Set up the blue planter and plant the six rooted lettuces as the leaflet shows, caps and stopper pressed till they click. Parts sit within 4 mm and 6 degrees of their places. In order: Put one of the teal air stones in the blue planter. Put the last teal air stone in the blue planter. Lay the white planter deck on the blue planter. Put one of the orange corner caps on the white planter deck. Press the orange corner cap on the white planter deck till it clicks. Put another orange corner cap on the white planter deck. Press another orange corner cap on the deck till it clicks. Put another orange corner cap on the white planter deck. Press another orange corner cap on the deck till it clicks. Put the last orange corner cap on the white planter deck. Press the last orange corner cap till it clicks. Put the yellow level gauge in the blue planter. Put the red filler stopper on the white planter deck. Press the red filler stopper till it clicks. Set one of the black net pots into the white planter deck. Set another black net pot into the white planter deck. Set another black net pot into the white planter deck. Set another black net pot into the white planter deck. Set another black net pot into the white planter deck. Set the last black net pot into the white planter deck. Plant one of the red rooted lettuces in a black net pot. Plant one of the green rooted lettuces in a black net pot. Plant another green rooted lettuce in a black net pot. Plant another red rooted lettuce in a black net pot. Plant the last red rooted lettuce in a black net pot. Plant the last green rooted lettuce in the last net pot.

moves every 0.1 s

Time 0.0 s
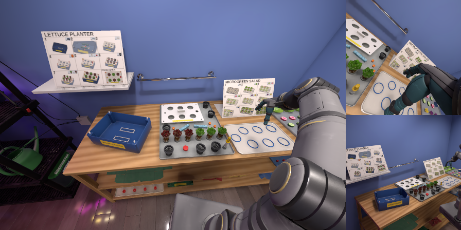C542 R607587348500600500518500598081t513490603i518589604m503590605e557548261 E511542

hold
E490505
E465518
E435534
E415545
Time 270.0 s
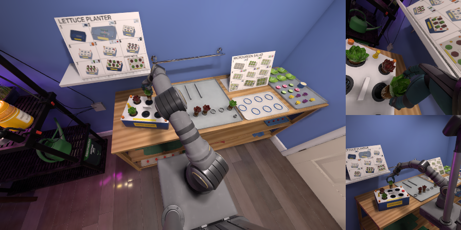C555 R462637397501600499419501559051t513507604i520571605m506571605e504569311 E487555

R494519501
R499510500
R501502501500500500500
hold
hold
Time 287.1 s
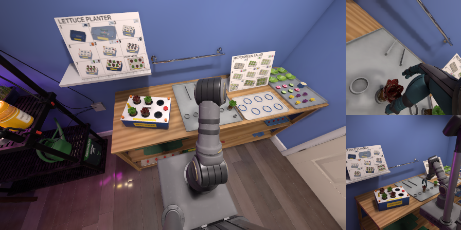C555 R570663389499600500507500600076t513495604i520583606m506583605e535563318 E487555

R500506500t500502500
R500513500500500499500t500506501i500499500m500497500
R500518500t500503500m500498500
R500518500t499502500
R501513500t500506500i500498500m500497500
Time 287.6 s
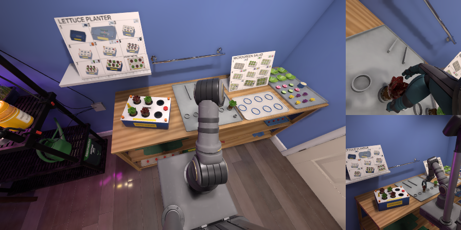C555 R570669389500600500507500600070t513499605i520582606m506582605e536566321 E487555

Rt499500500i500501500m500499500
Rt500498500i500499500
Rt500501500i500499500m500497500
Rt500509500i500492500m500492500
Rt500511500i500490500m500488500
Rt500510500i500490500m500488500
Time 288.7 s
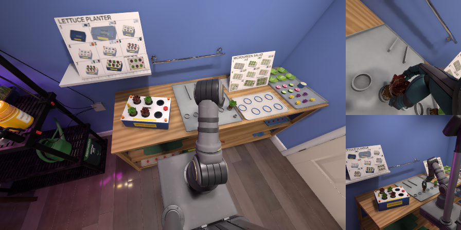C555 R570670389500600500507500600052t513508605i520573605m505572606e536567322 E487555

Rm500494499
Rt500510499i500495500m500492499
hold
hold
Rm500493499
R500497500
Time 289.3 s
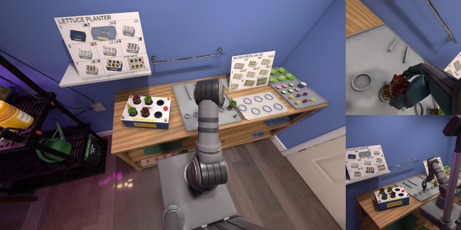C555 R570670389500600500507500600051t513508605i520571605m505571606e536567322 E487555

R499484500
R496470500500499500500
R483460501500495500500
R468460502500491500500
R453467503500487500500
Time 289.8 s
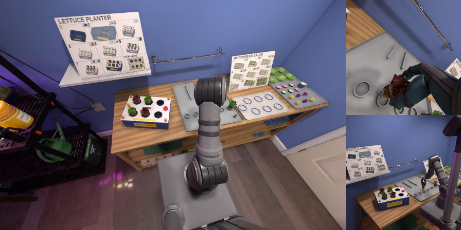C555 R564657390500600500501500600051t513508605i520571605m505571606e534559315 E487555

R445476504500484500500
R440481504500482500500
R439483504500482500500
R439483504500482501500
R440483505500483501500
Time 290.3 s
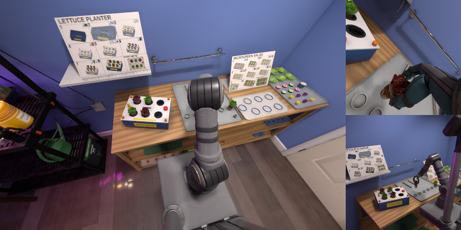C555 R538648391501600500475500597051t513508605i520571605m505571606e527554307 E487555

R440482505500483500500
R440482504500483500500
R440483504500482500500
R440483504500482500500
R440483505500482500500
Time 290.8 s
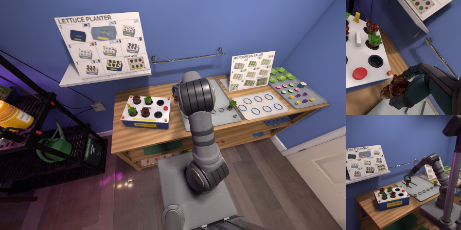C555 R509640393501600501449500586051t513508605i520571605m505571606e520554304 E487555

R440484504500483501500
R441490504500483501500
R445498504500484501500
R461511503500488500500
R479521502
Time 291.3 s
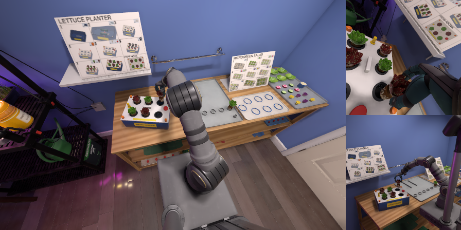C555 R484637395501600500428500570051t513508605i520571605m505571606e513559307 E487555

R494518501500498500500
R499509500
R501501500
R501500500500500501500
hold
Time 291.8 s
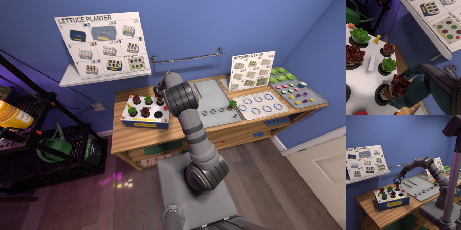C555 R482642395501600500427500569051t513508605i520571605m505571606e512561309 E487555

hold
hold
R500502500502500500500
R500505500503500501500
R500510500
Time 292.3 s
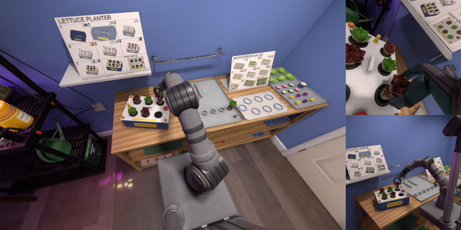C555 R482643395499600503427498568051t513508605i520571605m505571606e513561309 E487555

R501514501
R501520501
R501524500
R501522500
R501517500t501508500i499497500m500495499
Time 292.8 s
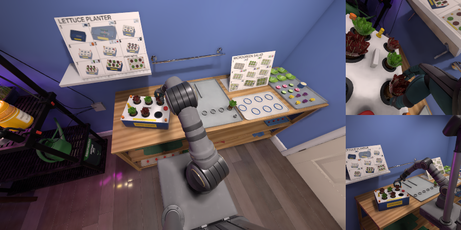C555 R482653395499600503427498569051t513508605i520571605m505571606e512564313 E487555

R500510500t500503500i500499500m500498500
Rt500499500i500501500m500501500
R501501500t500499500i500502500m500502500
Rt500498500i500502500m500502500
Rt500498500i500503500m500503500
Rt500495500i500506500m500506500
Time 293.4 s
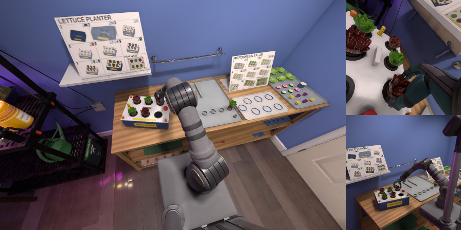C555 R482654395499600503427497569056t513505605i520574605m506573606e512565314 E487555

Rt500493500i500507500m500508500
Ri500505500
hold
hold
hold
R501484500
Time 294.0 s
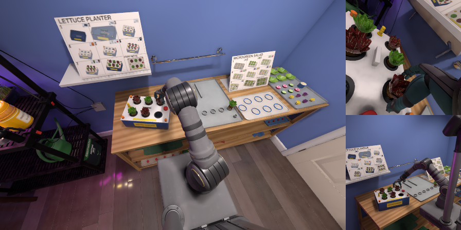C555 R482654395499600503427497569070t513498605i520581606m506581606e512565314 E487555

R504470500t500497500i500503500m500503500
R522469501500503500500e511484489
R543481502500507500500e518485493
R559493503499510500500
R563499503499510500500
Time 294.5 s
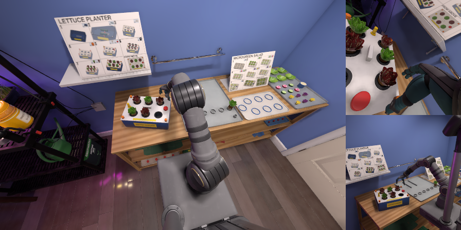C555 R494645396499600503432497574076t513495605i520584606m506584606e518559310 E487555

R565502503499510500500
R565503503500511500500
R565504503500511500500
R565504503499510500500
R565504503499510500500
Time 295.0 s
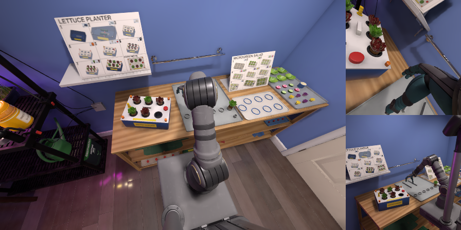C555 R524646397500600502445498584076t513495605i520584606m506584606e526558312 E487555

R565503503499511500500
R565503502500511499500
R565504502500510499500
R564504503500510500500
R564504503499511500500
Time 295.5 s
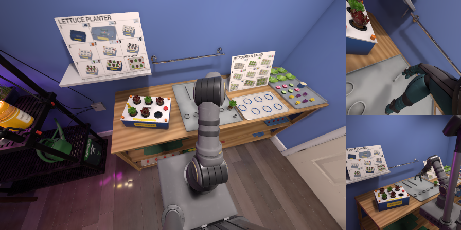C555 R554648398500600502460498592076t513495605i520584606m506584606e535561317 E487555

R564503503499511500500
R565503503500510500500
R565503503500510500500
R565503503500511500500
R564503503500511499500
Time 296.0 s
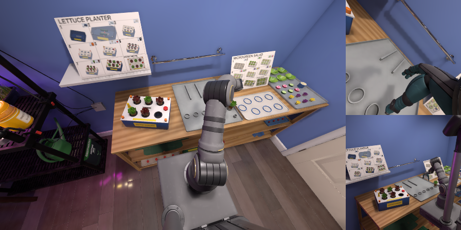C555 R584650400500600500476499597076t513495605i520584606m506584606e546569323 E487555

R564504503500511499500
R564504502500510499500
R564505502500510500500
R562510502500510500500
R556517503500510500500
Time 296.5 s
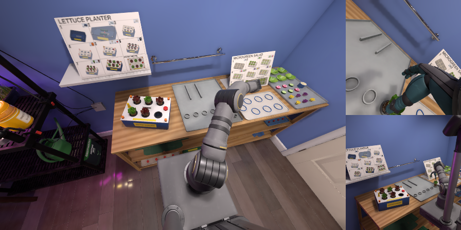C555 R614652401500600499493501600076t513495605i520584606m506584606e562584327 E487555

R539525502
R520528501501504499500
R507521501
hold
hold
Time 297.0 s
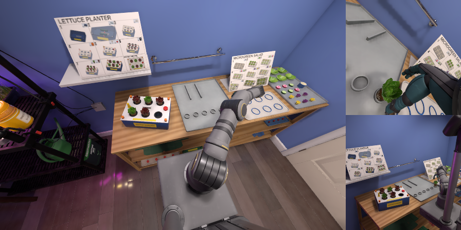C555 R625662401500600500499500600076t513495605i520584606m506584606e570596326 E487555

hold
hold
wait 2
R499504500500500501500
R498508500t500502500i500498500m500498500
R499513500i500499500m500499499
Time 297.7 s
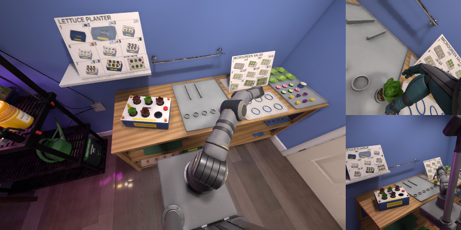C555 R624663401500600500499500600075t513495605i520583606m506584606e570596326 E487555

R499515500t500507501i500497501m500497500
R500516500t499500500i500500499m500501500
R500514500t500503500i500498500m500498500
R500509500t500499499i500501499m500499500
R499505500t500501500i500500501
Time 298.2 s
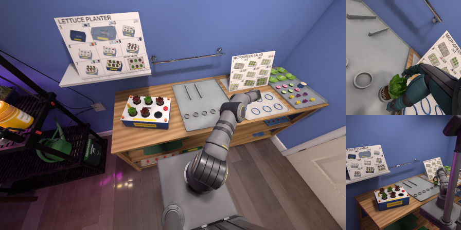C555 R624670401500600500499500600069t513500605i520581605m506581605e571600326 E487555

Rt500499500i500499500
Rt500502500i500497500m500497500
Rt500508500i500492500m500492500
R500499500t500510500i500490500m500488500
Rt500510500i500490500m500488500
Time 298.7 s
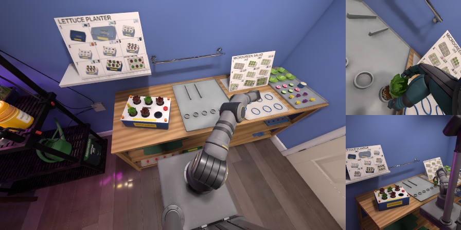C555 R624670401500600500499500600056t513505605i520574606m506574605e571600326 E487555

Rt500510500i500490500m500489500
Rt500501500i500502500m500500499
Rt500505500i500502500m500499499
Rt500510500i499499500m500497499
Rt500510499m500495499
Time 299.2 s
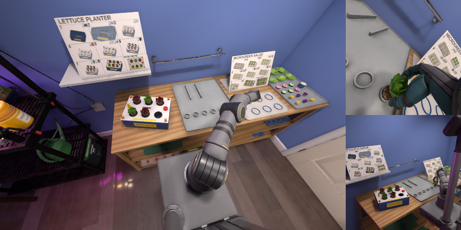C555 R624670401500600500499500600052t513507605i520572606m506572605e571600326 E487555

Rt500510499i499495499m500494499
Rm500493499
Rt500510499i500495499m500493499
Ri500495500
hold
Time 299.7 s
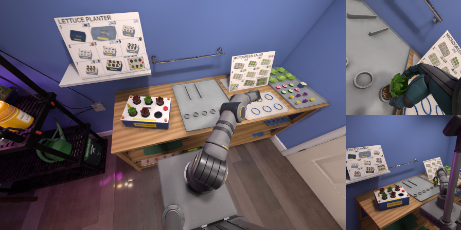C555 R624670401500600500499500600051t513508604i520571605m505571605e571600326 E487555

R499497500
R499485500
R496471499500499500500
R483462496500496500500
R468463492500494500500e474452499
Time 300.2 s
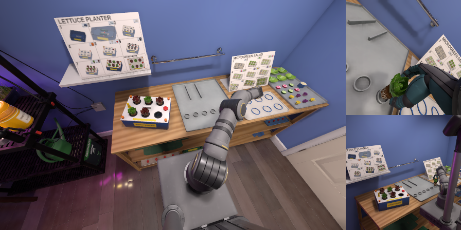C555 R622662401500600500498500600051t513508604i520571605m505571605e568594327 E487555

R452472489500491500500
R444483487500490500500
R440490486499489500500
R439492485499488500500
R439491485499488501500
